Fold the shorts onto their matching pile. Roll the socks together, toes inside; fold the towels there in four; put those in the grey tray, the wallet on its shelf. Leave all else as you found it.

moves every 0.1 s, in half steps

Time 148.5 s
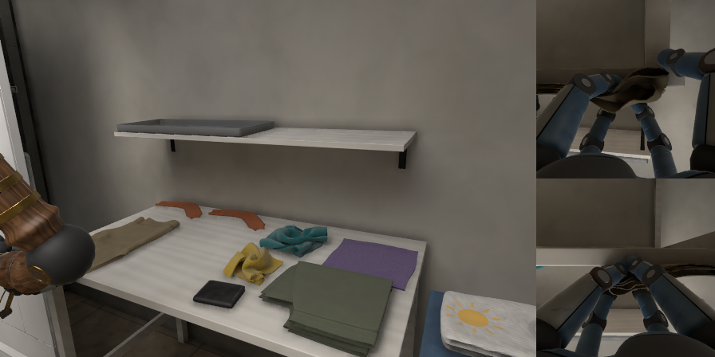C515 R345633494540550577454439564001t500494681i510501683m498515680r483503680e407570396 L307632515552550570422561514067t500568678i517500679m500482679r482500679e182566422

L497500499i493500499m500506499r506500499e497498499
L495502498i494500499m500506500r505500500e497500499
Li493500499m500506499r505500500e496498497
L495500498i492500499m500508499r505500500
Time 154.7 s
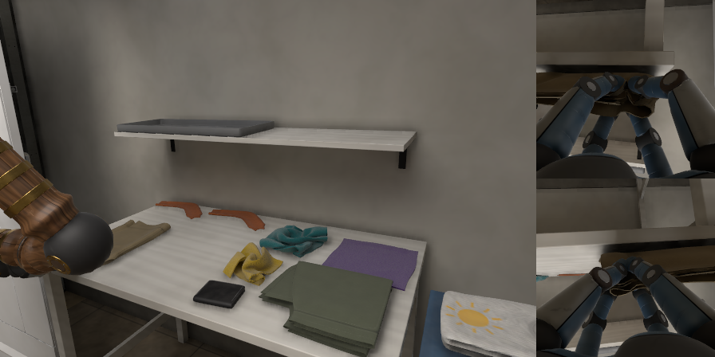C515 R342620487526565571458441569001t500494681i511501683m498515680r483503680e417563394 L302620508548565559418557503012t500518677i515501681m499487680r495499681e180562413

R507450510486500507500 L507450512486502507500
R510452515486500507500 L509452518487500509500
R513456520488500507500 L512456523487500509500
R516460526489500506500 L514460527489500508500
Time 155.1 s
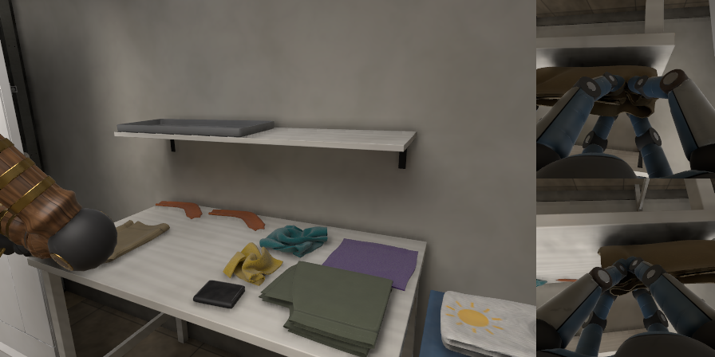C515 R344610491522573564461446575001t500494681i511501683m498515680r483503680e419562395 L304610511544573552415553498012t500518677i515501681m500487680r495498681e184567422

R516464530489498506500 L516464530490502507500e546532544
R519468531491498505500 L518468534489502506500e554532542
R520470533491500505500 L519472535491500505500e564536536
R521474536491500505500 L520474537492500506500e571536532
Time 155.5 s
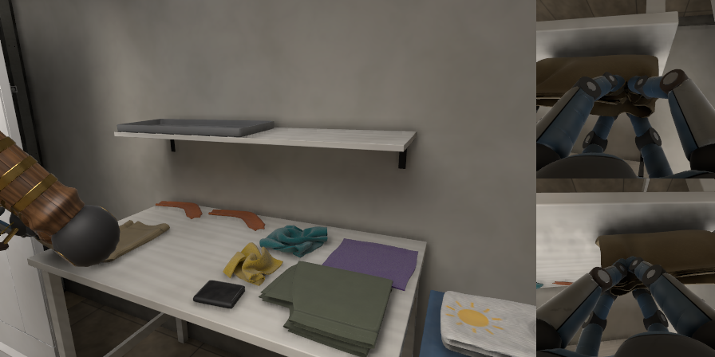C515 R348603498518579558462451578001t500494681i511501683m498515680r483503680e419562398 L308603518542579545413549495012t500518677i515501681m500487680r495498681e195574431

R521476536491500505500 L520476537492500506500e580536532
R522478538491500505500 L521478539489500506500e587534531
R522480538491500505500 L521480539489500506500
R521482541491500505500 L521482541492500506500
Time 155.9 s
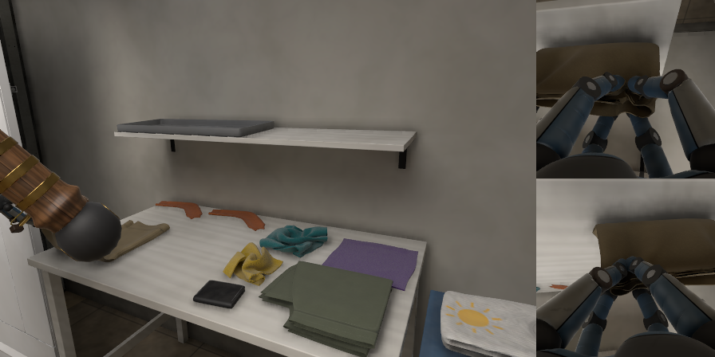C515 R352599507515584552464455582001t500494681i511501683m498515680r483503680e418561403 L313599527539584539411545492012t500518677i515501681m500487680r495498681e213581437

R523484540493498504500 L521484541492500506500
R523484540493498504500 L521484541492500506500
R523484540493500504500 L521486539494500506500
R523486540493500504500 L521488539494500506500
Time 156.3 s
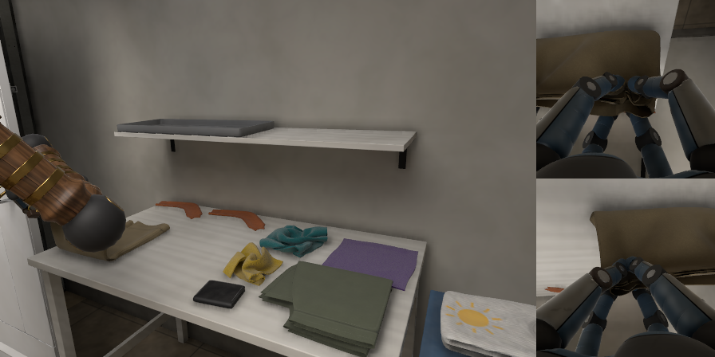C515 R357596516512588547465460585001t500494681i511501683m498515680r483503680e417560409 L318596536536587533409541490012t500518677i516501681m500487680r495498681e236585442

R521488541494500506500 L519488540493500504500
R520492537494500506500e507482530 L517490536493500504500
R519494531495500503500 L516494530496500505500
R514496522 L512496523497500504500
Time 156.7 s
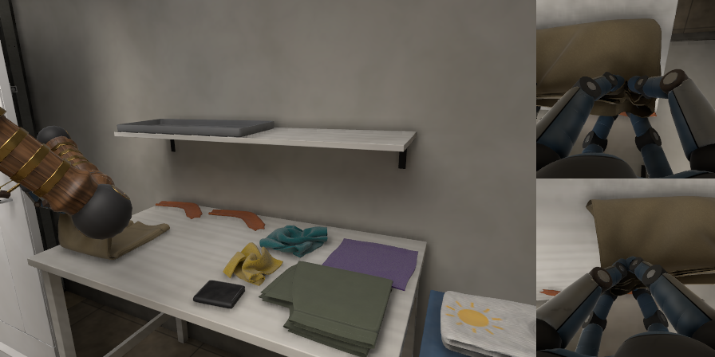C515 R361595524509590542466463587001t500494681i511501683m498515680r483503680e418556416 L322595544533590528408538488012t500518677i516501681m500487680r495498681e256585446

R507496514498500501500 L507496514497500504500
hold
R500498500
L497498499
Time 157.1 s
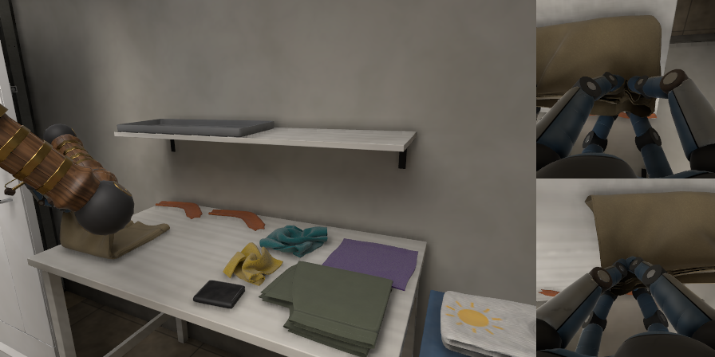C515 R363594526509591541466464587001t500494681i511501683m498515680r483503680e418555418 L323595546532591527408536488012t500518677i516501681m500487680r495498681e262584447

hold
hold
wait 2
R503500505498498501500 L503500505
R508502516 L507502517498500501500
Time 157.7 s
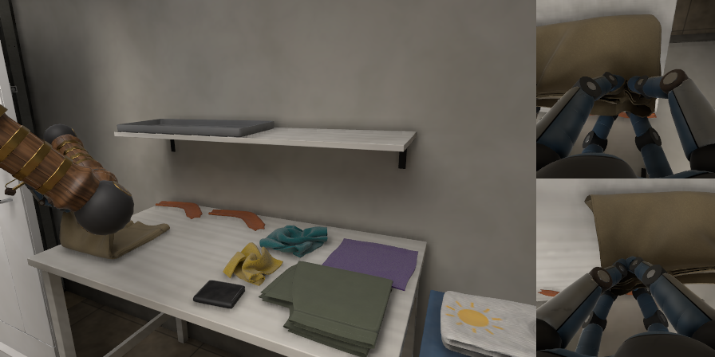C515 R363595527508591541466464587001t500494681i511501683m498515680r483503680e418555418 L324595547532591527408536488012t500518677i516501681m500487680r495498681e263584447

R514506527496500502500 L512506527495500503500
R518510534495500503500 L518508534494500506500
R520510537495500503500 L520510537496500505500
R519510535495500503500 L517510536496500505500e562480524
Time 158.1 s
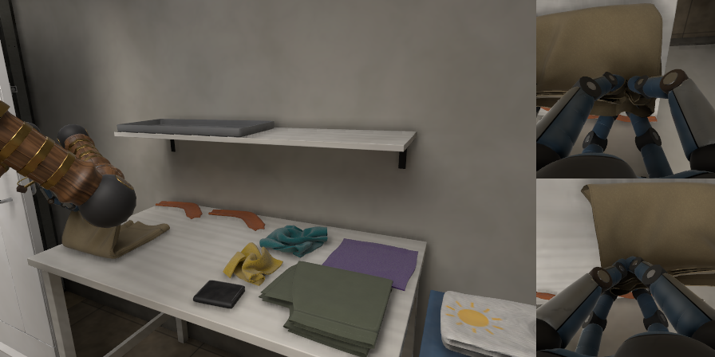C515 R366597534507593537466467588001t500494681i511501683m498515680r483504680e418553423 L327597555530593523407533486012t500518677i516501681m500487680r495499681e275581452

R519512535494500501500 L516512535496500505500
R518514534494498501500 L518512534496500505500
R519514535495498503500e501478531 L516514535496500505500
R519516535495500503500e501478531 L516516535496500505500
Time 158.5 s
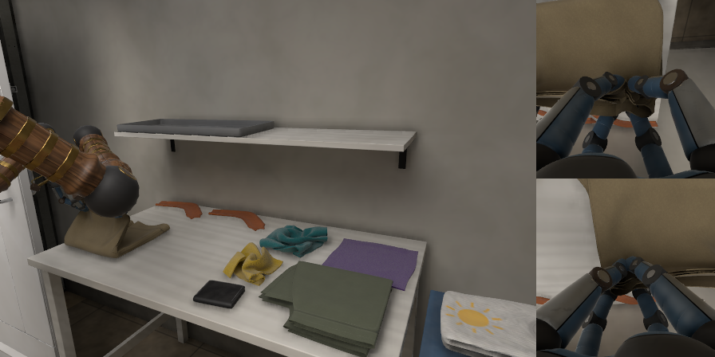C515 R370601542505595532466471589001t500494681i511501683m498515680r483504680e418549429 L331600563527595518406530485012t500518677i516501681m500487680r495499681e285576458

R518516534495500503500 L515518533496500505500
R517518532495500503500 L515518533496500505500
R517520532495500503500 L515518533496500505500
R517522532495500503500 L514522531496500505500
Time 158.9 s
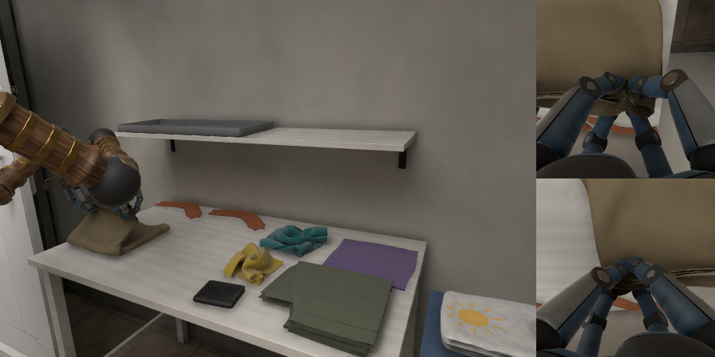C515 R374605548503596528466475591001t500494681i511501683m498515680r483504680e416546436 L335605569524596515405526484012t500518677i516501682m500487680r495499681e293571465

R516524530495500503500 L515524528496500502500
R516524530496500502500 L512524527497500504500
R515526528496500502500 L512526527497500504500
R514528527496500502500 L514528527497500504500
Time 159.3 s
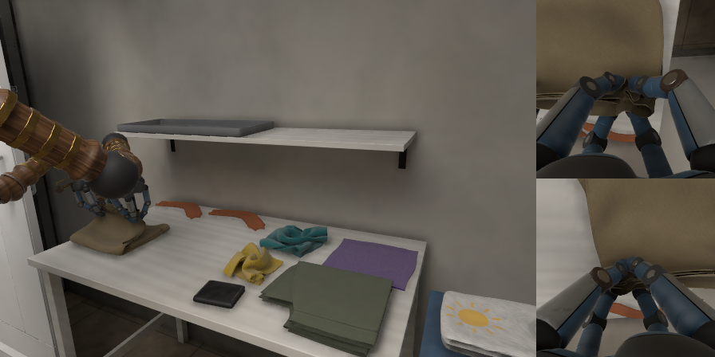C515 R377612556501597523467478592001t500494681i511501683m498515680r483504679e414544442 L339612577521597511404523484012t500518677i516501682m500487679r495499681e297567471

R516530526496500502500 L513528525496500505500
R513530525494500501500 L512528523496500505500e522472534
R513530525494500501500 L510530524496500505500e520470534
R513528525494500501500 L512530523496500505500
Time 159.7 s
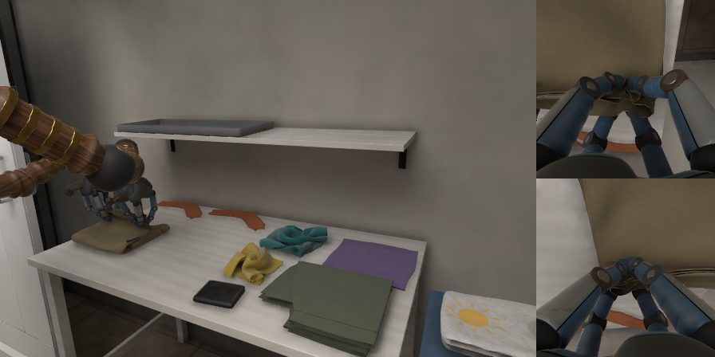C515 R381619562500598518467482593001t500494681i511501683m498515680r483504679e409541448 L342619583518598506403519483012t500518677i516501682m500487679r495499681e301561478

R511526521496500502500 L509528520496500505500
R508524516496500502500 L508522516497500504500
R506518511496500500500 L504516512500500504500
R506512506497500499500 L504510507499500503500
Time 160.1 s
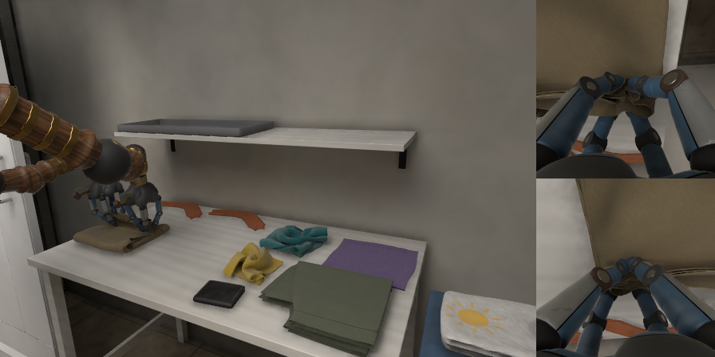C515 R383624566498599515467486593001t500494681i511501683m498515680r483504680e405538454 L344624586515599503403515482012t500518677i516501682m500487679r495499681e302557484

Rt500535474i449499458m502454463r544496465
R502500499t500530480i456499467m502461471r538496473
Rt500524485i464499476m502468479r530496481 L499498498
Rt500525484i462499474m502467477r532496479
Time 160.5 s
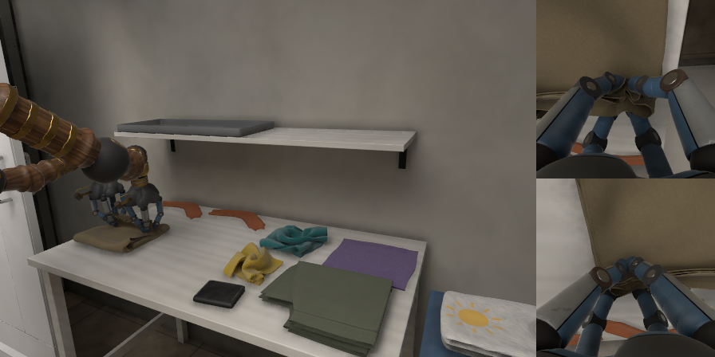C515 R383625566498599514467486593002t500494681i511501683m498515681r483504680e404538455 L344625587514599503403514482012t500518677i516501682m500487679r495499681e302556485

R499498498t500529481i457499469m502462473r536496475
Rt500530480i455499467m502460471r538497473
R500498500t500524484i462499473m502466476r533497478 Lt500477484i455499464m500539468r542501466
Rt500503494i488499489m502488489r512496490 L498498501t500493494i480499483m500515486r514501487
R501496502t500480498i514499495m502511497r490496498 Lt500510500i509499495m500488497r482501497
Rt500475499i524499499m502518499r484497500 L501496502t500515502i518498498m500480500r472501500
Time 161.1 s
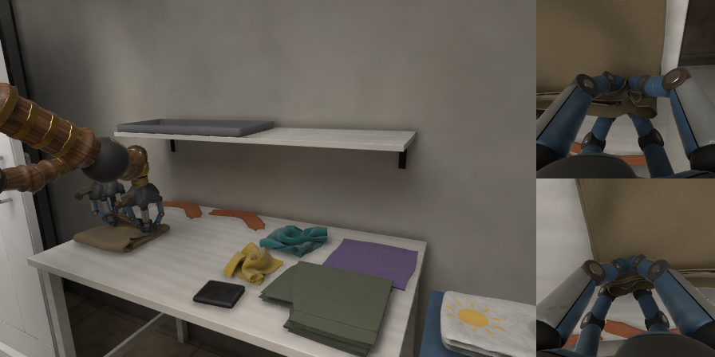C515 R383625567498599514467486593007t500490679i513500681m498516677r481501678e404538455 L344625588514599503403514482017t500521676i516501678m500485676r493499678e302556485

R500496500t500474499i526500498m502521501r482498501 Lt500515503i522499500m500478502r465502501
R500496500t500486499i516500499m501514501r489500501 L502496499501500502500i515499502m500486503r477501500
R501496502t500496500i505500499m500505501r496500501 L500496500t500502501i505500501m500495501r493500499
Ri499500500m500500501 L501496502t500499500i500500501r502500500
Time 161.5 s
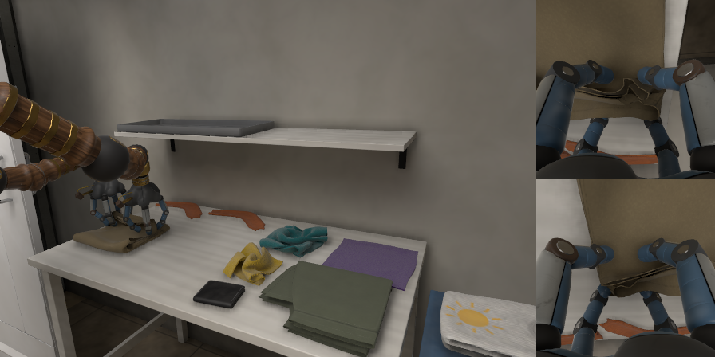C515 R384625567498599514467486593050t500465679i536500678m500535678r465500679e404537456 L345625588513599503403514482051t500535679i535500678m500465679r463500678e303555486

R500496500t500505499i493500498m500494498r506500498 Lm500501500
R500496500t500511495i484500494m500485494r516500493 L500498500i499500500
R501496502t500512495i484500493m500484493r517500492 L500496500i499500500
Rt500496501i505500502m500505502r495500502 L500496500
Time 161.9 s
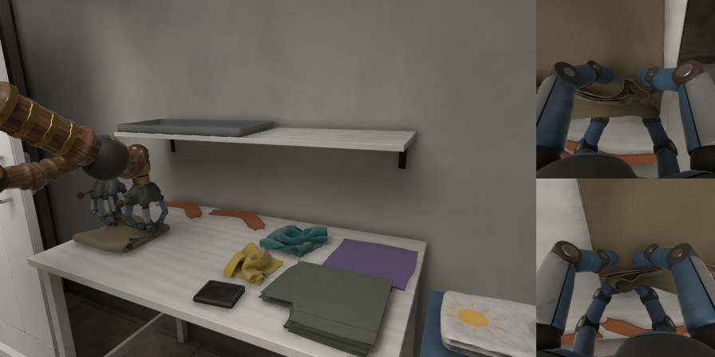C515 R384625568498599514467486593028t500475675i522500674m500523674r478500674e403537456 L345625589513599503403514482049t500534679i534500679m500466679r466500679e303555487

R500496500t500491504 L500496500
R500496500m500511505 L501496502
R500496500i505500502
hold
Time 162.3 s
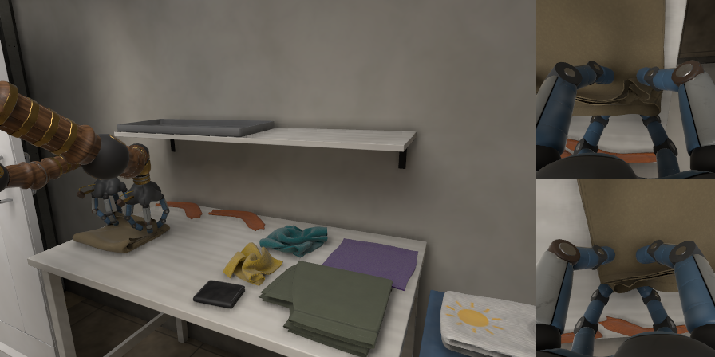C515 R384624569498599514467486593047t500467679i533500678m500533679r467500679e403536457 L345624590513599503403513482049t500534679i534500679m500466679r466500679e303554487

hold
hold
hold
hold
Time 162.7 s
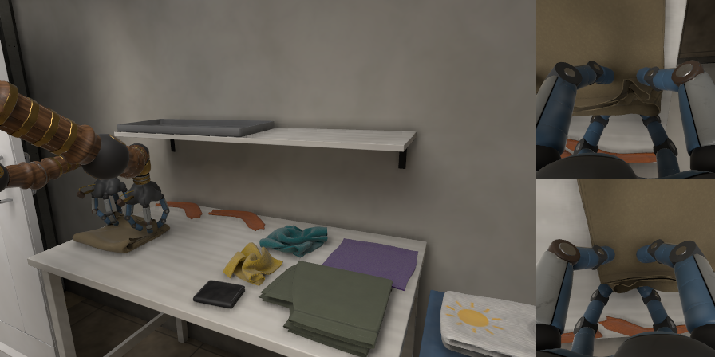C515 R384624569498599514467486593047t500466679i534500679m500533679r467500679e403536457 L345624589513599503403514482049t500534679i534500679m500466679r466500679e303554487

R498498496 L498498496
hold
hold
hold
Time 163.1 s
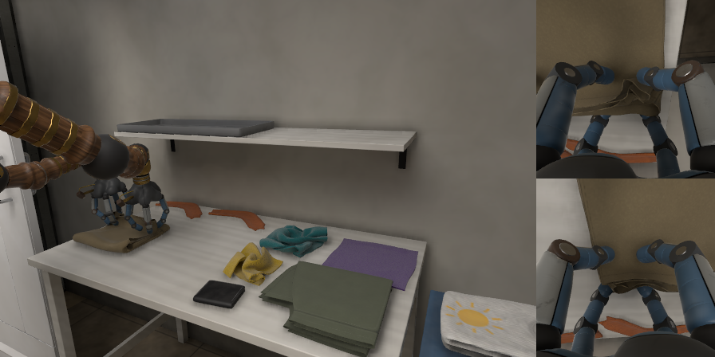C515 R384624569498599514467486593047t500466679i534500679m500533679r467500679e403537457 L345624589513599503403514482049t500534679i534500679m500466679r466500679e303554487

R503498505502500499500 L503498505503500496500
R507496512506502499500 L507498512504500495500
R511494521510502497500e498490510 L510496519508500494500
R516494526512500496500e498490510 L514492527512500489500
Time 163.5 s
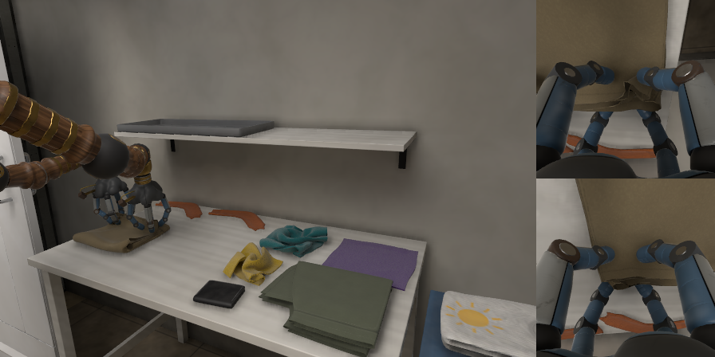C515 R385624571499599517467484593047t500466679i534500679m500533679r467500679e403536457 L347624592515599505403516483049t500534679i534500679m500466679r466500679e303554488

R516488526517500493500e502498504 L512488527516498487500
R512484523519502492500 L511482526518498486500
R507476514519500492500 L507474514516500487500
R503468505515500494500 L502470504512500489500
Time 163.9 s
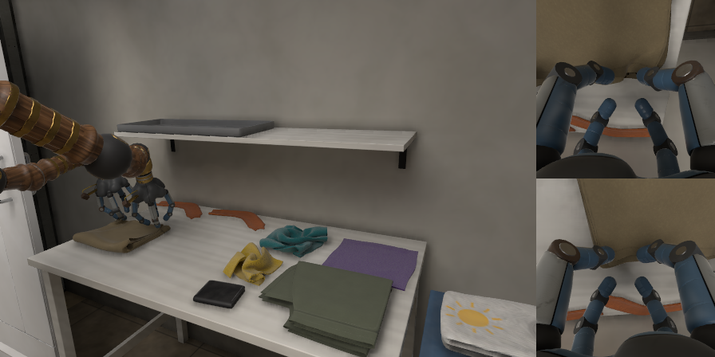C515 R389621578505595530466473590047t500466679i534500679m500533679r467500679e406537455 L350621598525595518405528485049t500534679i534500679m500466679r466500679e302556485

R499464494510500497500 L499466494508500494500
R493466486506500499500 L493466488505500497500
R491468482 L491466482
R490468481502500499500 L489468479501500497500e504504486
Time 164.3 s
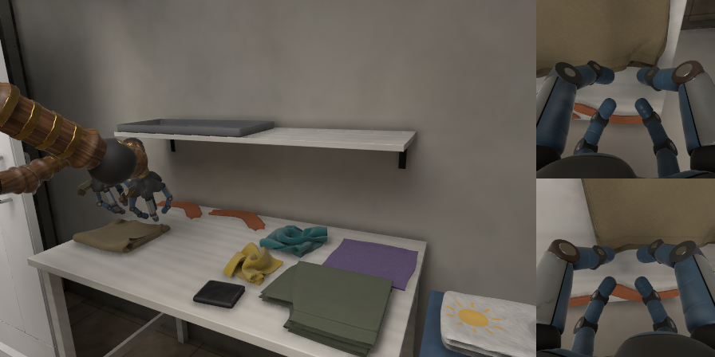C515 R388613576506593535466469589047t500466679i534500679m500533679r467500679e410538450 L349613596528593522406532486049t500534679i534500679m500466679r466500679e301560480

R488468477502500499500 L486470478
R486472473 L487472475501500497500
R483476473e512500489 L483476473
R482480471e511500490 L484482470498500501500
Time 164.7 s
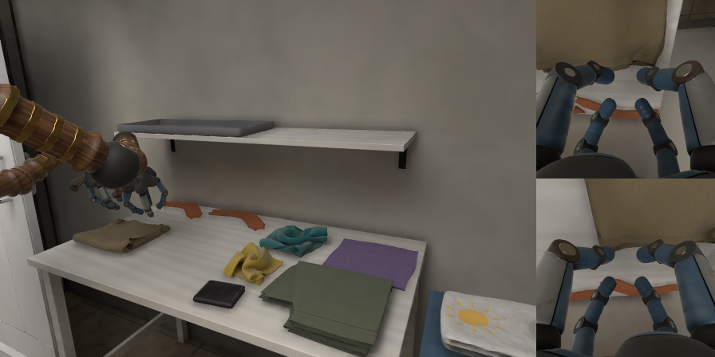C515 R386608571506593536466468588047t500466679i534500679m500533679r467500679e414540446 L347608592530593523407534486049t500534679i534500679m500466679r466500679e300563475

R484482470498500501500e508502489 L484484470496500502500
R483484468496500502500 L483484468496500502500
R482486466 L482486466496500502500
R480486467496500502500 L482486466496500502500
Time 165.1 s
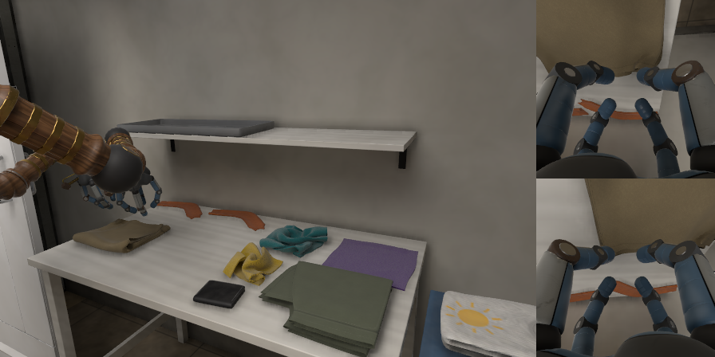C515 R382604564506593535466469589047t500466679i534500679m500533679r467500679e416541442 L343604584529593521406532485049t500534679i534500679m500466679r466500679e298566471

R483488468 L480488467496502502500
R481488469496500502500 L482490466496502502500
R480490467 L483490468
R481492465 L480492467496500502500
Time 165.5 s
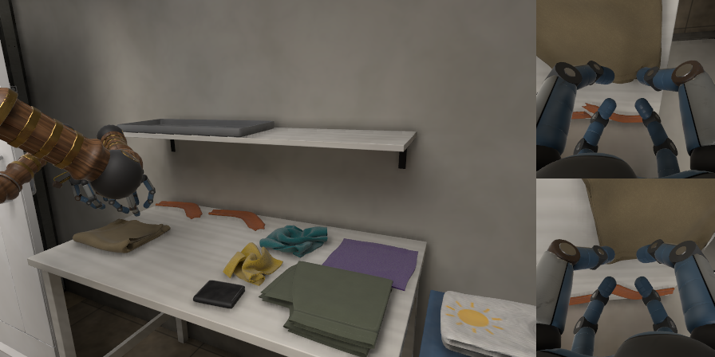C515 R379602558505594533467470589047t500466679i534500679m500533679r467500679e417544438 L340602578528594520406531485049t500534679i534500679m500466679r466500679e295569467

R481494465497500499500e506504490 L480492467e494508485
R480494467496500500500 L481494465
R482492466 L481496465496500502500
R480496466 L482496466
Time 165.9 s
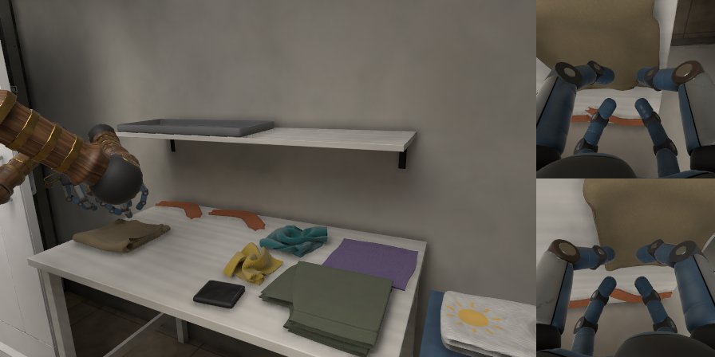C515 R375601550505595532467471590047t500466679i534500679m500533679r467500679e418546434 L336601571527594519406530485049t500534679i534500679m500466679r466500679e291572463

R481498469498500501500 L482496471
R486498473496498502500 L486498473
R490498481 L489500479
R493498486 L491500487498500501500
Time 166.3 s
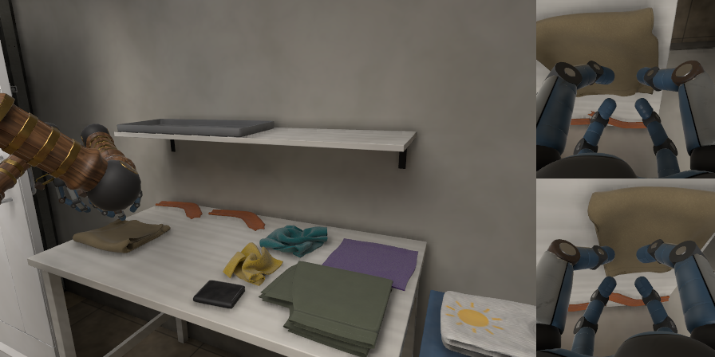C515 R371600543503595531466472590047t500466679i534500679m500533679r467500679e418548431 L332600564526595518406529485049t500534679i534500679m500466679r466500679e287575459

R495498491 L494500492
hold
hold
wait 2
R497500495499500503500t500497500i503500500m500503500r497500500 L499502494497500499500t500503500i503500500m500497500r497500500
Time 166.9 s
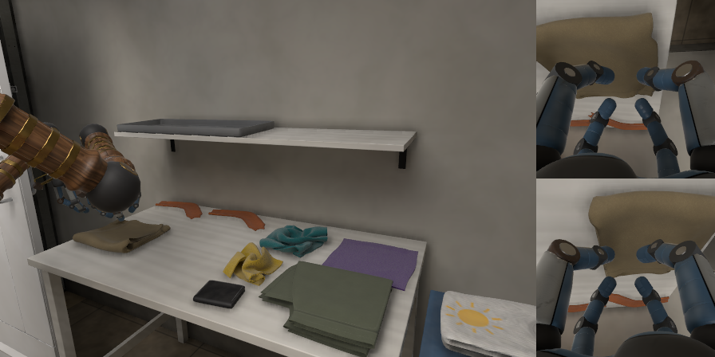C515 R371600543503595530466473590047t500466679i534500679m500533679r467500679e418548431 L332600563526595517405529485049t500534679i534500679m500466679r466500679e287575459

R494504489498500505500t500492500i508500500m500508500r491500500 L500504487495500498500t500508500i509500500m500491500r491500500
R492510484499500507500t500487500i513500500m500514500r486500500 L498508479492498497500t500513500i514500500m500486500r486500500
R487514480498500510500t500486500i514500500m500515500r486500500 L498512474489498497500t500513500i514500500m500486500r486500500
R486514478498500513500e500512482 L498514474489498497500
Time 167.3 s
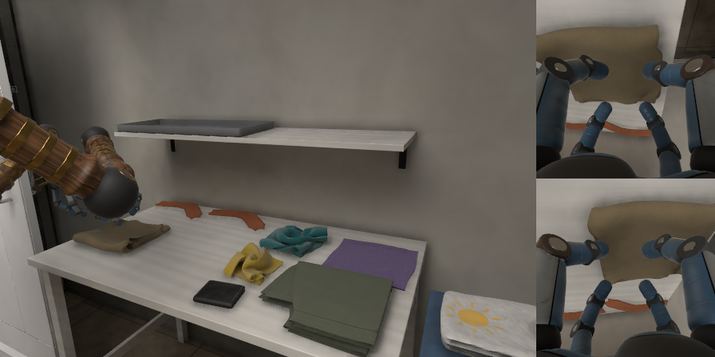C515 R370602540499596529468472590068t500456679i543500679m500543679r457500679e417551427 L332602560527595513406529482069t500545679i544500679m500456679r456500679e286576458

R489514479498500513500m500505500 L499516473489498497500
R490518481498500513500 L500516475488496495500
R490520481498500513500i501500500 L500518478486496496500
R492520481496500514500 L498520479486498496500e506498499
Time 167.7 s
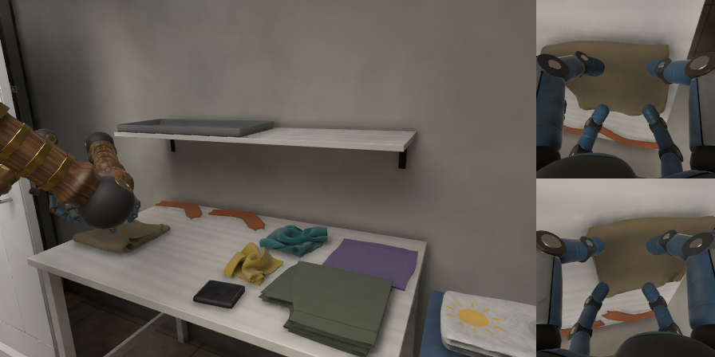C515 R367606535489595528471470591082t500449679i550500679m500550679r450500679e417555422 L332607554530595504408530477082t500550679i551500679m500449679r449500679e284576457

R492522484496498514500 L500522479486498496500e508498498
R493522488496498514500 L501522481486498496500
R493524488497500515500 L501524484486496496500
R495528491499500514500 L501526488486496496500
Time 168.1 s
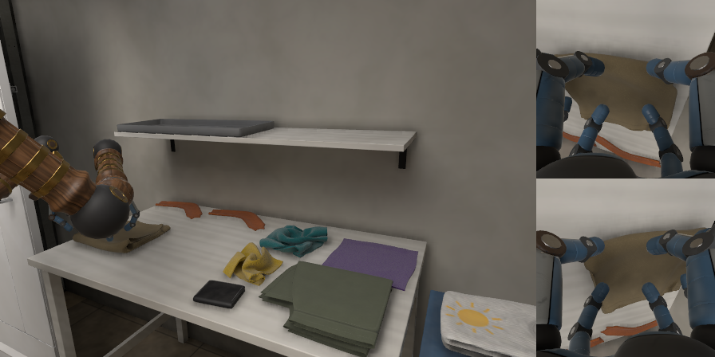C515 R365611533479595525473470592082t500449679i551500679m500550679r450500679e415558418 L333611550533594496409530473082t500550679i551500679m500449679r449500679e285577456

R496528497498500510500 L503528492489498497500
R496528500498500505500 L504528495
R496528500499500503500 L504528495
R493528499 L504528495
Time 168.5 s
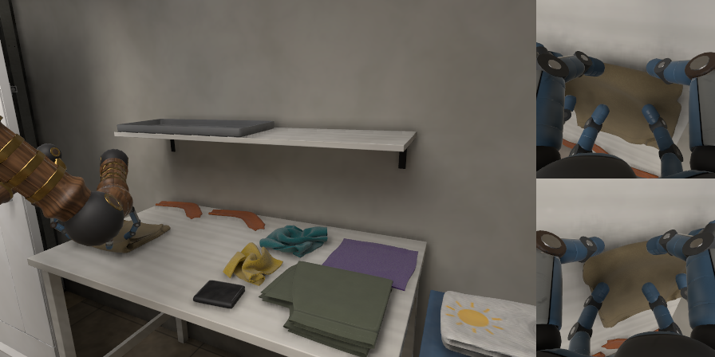C515 R364619532473593523475470592082t500449679i551500679m500550679r450500679e413561416 L334618548535593490410530469082t500550679i551500679m500449679r449500679e284577456

R493526499 L502528495
R494524501e497500506 L501524497
R494522501 L501520497
R496516500 L501516497
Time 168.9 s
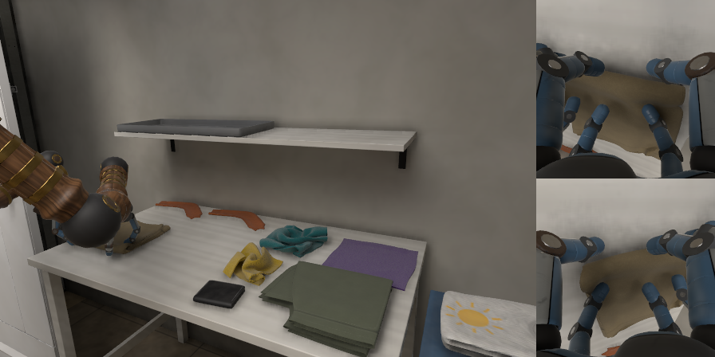C515 R363624533473593523475470592082t500449679i551500679m500550679r450500679e411561416 L334624548534593491410530469082t500550679i551500679m500449679r450500679e282578455

R497510499 L501510497
R497504499r499500500 L499504498
L499502498
Rr499500501 Lr499501501
hold
